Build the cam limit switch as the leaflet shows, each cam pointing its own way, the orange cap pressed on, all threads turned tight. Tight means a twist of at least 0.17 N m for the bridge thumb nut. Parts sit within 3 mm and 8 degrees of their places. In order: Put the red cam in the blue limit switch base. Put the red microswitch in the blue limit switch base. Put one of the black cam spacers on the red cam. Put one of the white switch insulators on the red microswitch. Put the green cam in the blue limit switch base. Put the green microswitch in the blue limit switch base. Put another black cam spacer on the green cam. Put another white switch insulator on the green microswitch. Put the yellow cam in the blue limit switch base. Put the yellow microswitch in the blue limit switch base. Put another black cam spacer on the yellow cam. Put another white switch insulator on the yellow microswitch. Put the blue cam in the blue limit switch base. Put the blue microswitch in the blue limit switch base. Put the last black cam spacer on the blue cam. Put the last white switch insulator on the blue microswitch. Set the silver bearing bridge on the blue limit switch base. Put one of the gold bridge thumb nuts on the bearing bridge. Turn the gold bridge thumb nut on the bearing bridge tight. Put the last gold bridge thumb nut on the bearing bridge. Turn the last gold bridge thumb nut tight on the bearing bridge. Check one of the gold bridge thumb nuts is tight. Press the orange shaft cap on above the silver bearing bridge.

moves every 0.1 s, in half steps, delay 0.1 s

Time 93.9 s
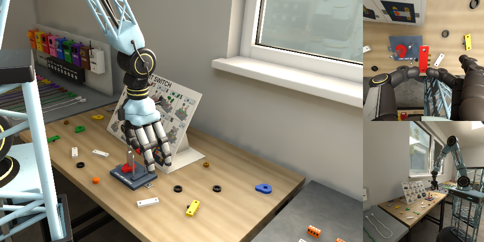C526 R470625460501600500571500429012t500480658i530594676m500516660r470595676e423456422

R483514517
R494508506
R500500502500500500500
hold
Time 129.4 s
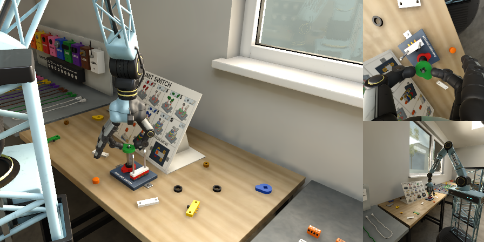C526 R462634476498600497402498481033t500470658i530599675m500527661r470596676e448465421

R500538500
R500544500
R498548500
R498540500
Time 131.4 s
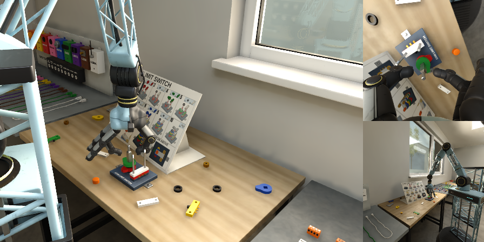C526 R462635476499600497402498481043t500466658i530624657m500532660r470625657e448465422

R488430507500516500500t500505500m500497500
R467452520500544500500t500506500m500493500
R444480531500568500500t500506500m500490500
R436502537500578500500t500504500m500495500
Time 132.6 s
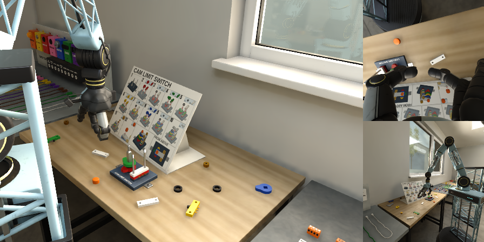C526 R431631493498600500460499592024t500474658i530625656m500521660r470624657e422461435

R442516531500572500500t500503500i500499501m500501500r500501500
R442516531500572500500i500503497m500501501
R442516531500572500500i500505496m500502501
R442514531502572500500
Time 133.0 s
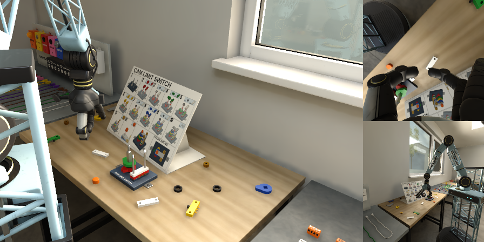C526 R419634499499600501509500600021t500477658i530623658m500521660r470625657e412463443

R442516531500572500500
R442516533500574500500
R440516535500576500500
R436516535500580498500e436516533
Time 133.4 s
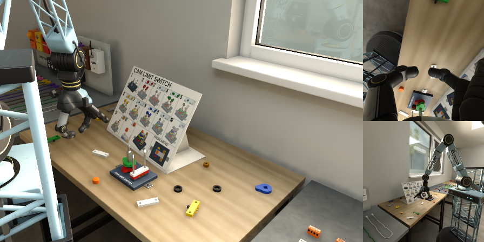C526 R408637505500600501558500582021t500477658i530625656m500521660r470625657e400466450

R434518535500582500500e432520533
R432520537500586500500e424522532
R430520539500588500500
R428520541500590500500
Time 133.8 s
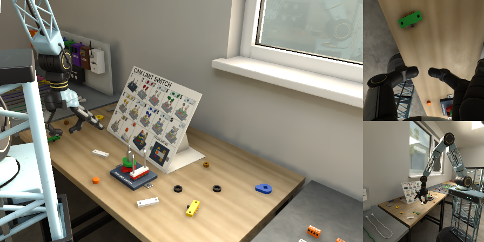C526 R394641512500600500594500535021t500477658i530625656m500521660r470625657e385470456

R428520543500592500500
R426520542500594500500
R428520539500590500500
R436518535502580500500
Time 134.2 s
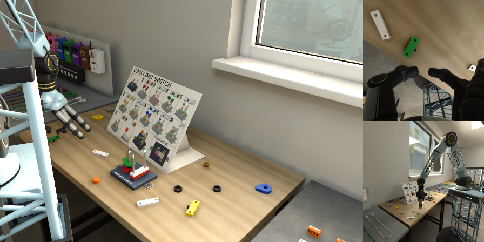C526 R379645521501600499596499471021t500477658i530625656m500521660r470625657e366477461

R451514528502564500500
R465508520502546500500
R479506511500528500500
R492502506
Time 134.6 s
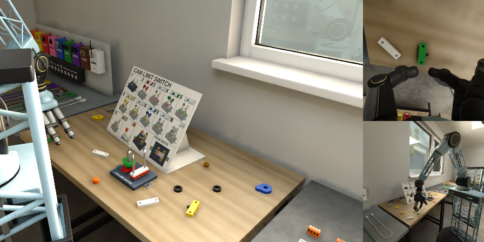C526 R371647525501600500580499440021t500477658i530625656m500521660r470625657e356482461

R498500502
hold
hold
hold
R500514500
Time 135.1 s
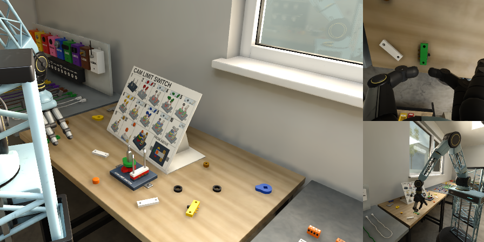C526 R371647525501600500579500439021t500477658i530625656m500521660r470625657e356482462

R502526500
R502540500
R502540500
R500534498
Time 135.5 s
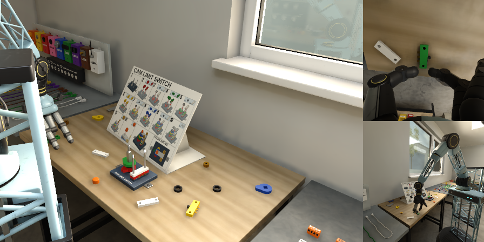C526 R371654525501600500579499439021t500477658i530625656m500521660r470625657e356486466

R500522500t500502500m500498500
R500512500t500505500m500495500
Rt500505500
Rt500504500m500495500
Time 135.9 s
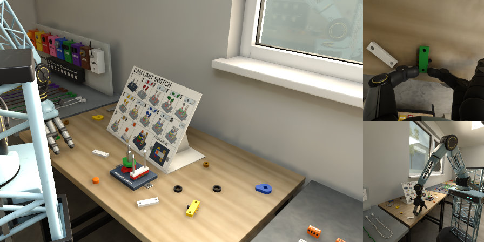C526 R371657525501600500579499439014t500480658i530625656m500517660r470625657e356488468

Rt500499500m500499500
Rt500500499i500498502m500497498r500499501
Rt500501498i500494505m500495497r500495504
Ri500493506m500496498r500493506
Rt500503499i500493506m500496499r500493506
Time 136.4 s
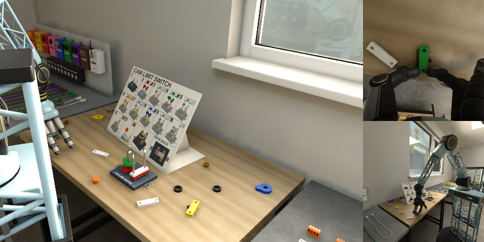C526 R371657525501600500579500439013t500480658i530621660m500516659r470621660e356488468

Ri500492506m500495498r500492506
Rt500504498i500492506r500492506
Ri500492506r500493505
Ri500492505r500492505
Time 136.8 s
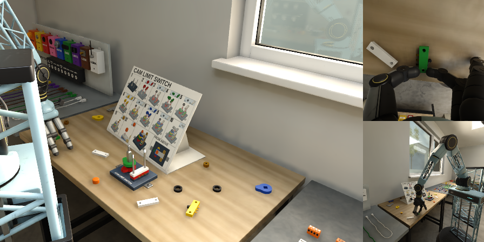C526 R371657525501600500579500439013t500480658i530613667m500516659r470612667e356488468

Ri500494504
R500496500
R500486500i500494503r500493504
R506470496502496502500
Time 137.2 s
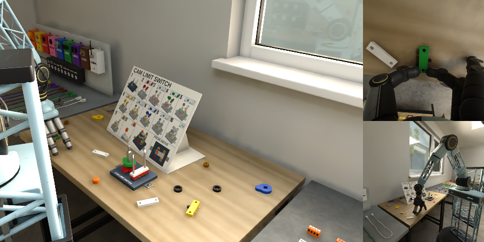C526 R371656525501600499579499439013t500480658i530608670m500516660r470607670e355487467

R516454491502488502500i500496502r500494503
R537448480500470502500i500494503r500495502
R560450469500448500500
R582454458500430500500i500495502r500495502
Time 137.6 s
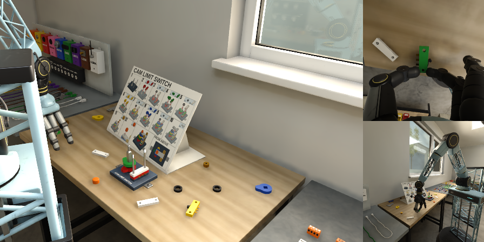C526 R376648522500600500587500451013t500480658i530600674m500516660r470599674e363479462

R595452451500420500500i500496501
R601452447498416500500
R601452447498414500500
R599452447498416500500
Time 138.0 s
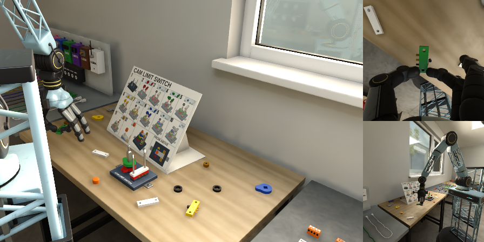C526 R395638513500600500600500505013t500480658i530595676m500516660r470595676e383468453

R595454449500420500500
R591458450500422500500
R588468454498426498500
R586474454498428498500
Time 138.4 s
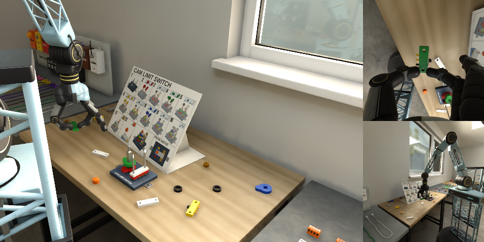C526 R414629503500600501582500557013t500480658i530595676m500516660r470595676e399461442

R582480456498428500500
R582486454498428500500
R584490456498430500500
R582494458500432500500
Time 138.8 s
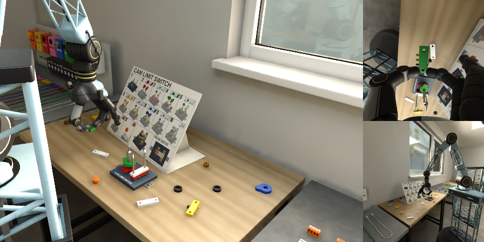C526 R431626494500600500544500590013t500480658i530595676m500516660r470595676e410459435

R582494458500432500500e554496469
R580498456500432498500e551498470
R580498456500430498500
R580500456498430498500
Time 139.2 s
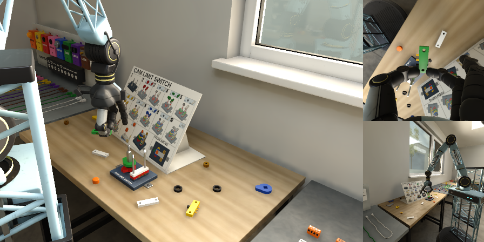C526 R447625486500600500498500600013t500480658i530595676m500516660r470595676e421458429

R580500458498432500500
R580500458498432500500
R580500458500434500500
R572500461500440498500
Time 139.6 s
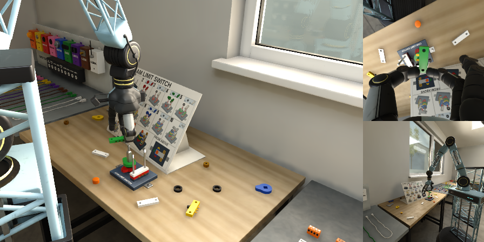C526 R464625478500600499452500588013t500480658i530595676m500516660r470595676e430459424

R555502471500452498500
R535508482500468498500
R519512489500484500500
hold
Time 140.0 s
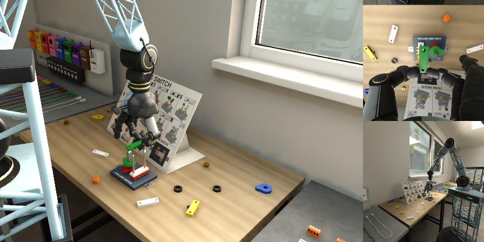C526 R474626472500600500428500570013t500480658i530595676m500516660r470595676e436460421

hold
hold
hold
hold
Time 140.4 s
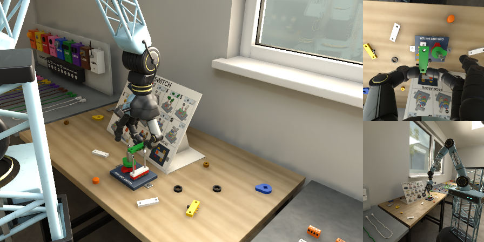C526 R474627472500600500428500569013t500480658i530595676m500516660r470595676e436460422

R500500500500498500500
hold
hold
R502502502
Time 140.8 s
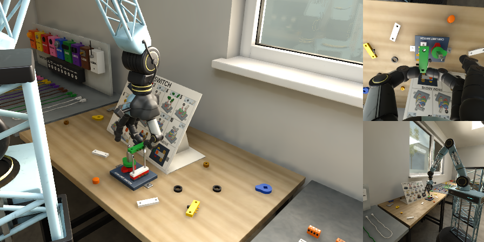C526 R475627472500600500427500568013t500480658i530595676m500516660r470595676e436460422

R504506502
R504508502
R502508500
R500510500
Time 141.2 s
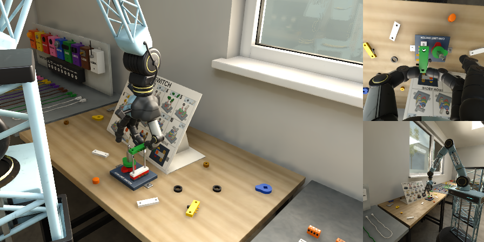C526 R475628473500600500427500568013t500480658i530595676m500516660r470595676e437461423

R500512500
R500516500
R500516500
R500516500
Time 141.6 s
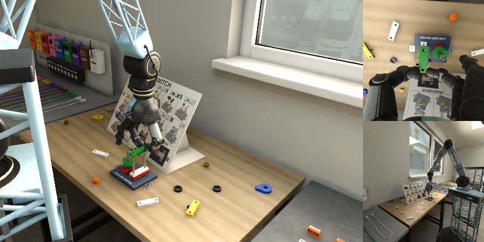C526 R475631473500600500427500568013t500480658i530595676m500516660r470595676e439462425

R500514500
hold
R500504500500498500500
R500500500
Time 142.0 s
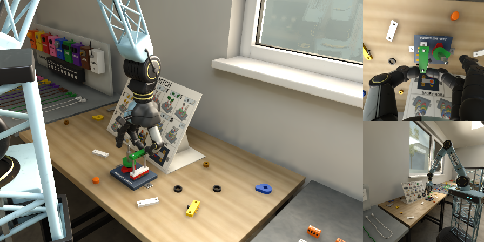C526 R475633473500600500427500568013t500480658i530595676m500516660r470595676e441463426

hold
hold
R500510498
R500522500502502500500
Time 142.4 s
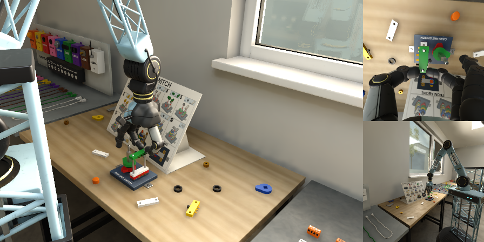C526 R475633473500600500427500568013t500480658i530595676m500516660r470595676e441463426

R500538500
R500548500
R500550500
R500544500
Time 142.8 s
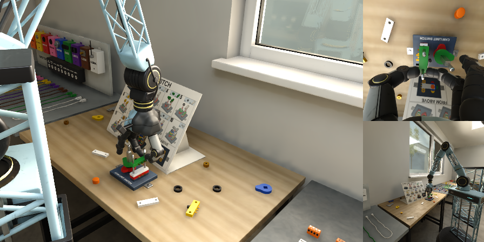C526 R475642473500600501427499568013t500480658i530595676m500516660r470595676e447468432

R500530500
R500520500t500503499m500496499
Rt500501500m500499500
R500500500t500499500m500501500
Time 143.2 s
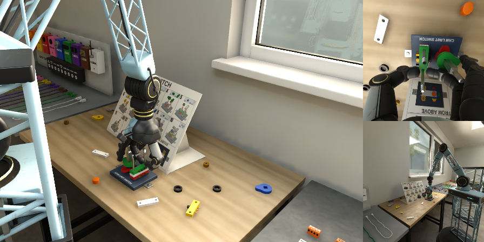C526 R475647473500600501427499569013t500480658i530595676m500516660r470595676e449471435

hold
Rt500498500m500502500
Rt500497500i500513493m500505500r500514493
Ri500520489r500517491
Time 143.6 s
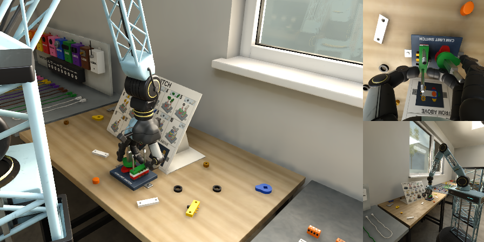C526 R475647473500600501427499568017t500478658i530598674m500518660r470598675e449470435

Rr500516490
Ri500516489r500515489
Ri500511492r500513490
R500492500i500508493
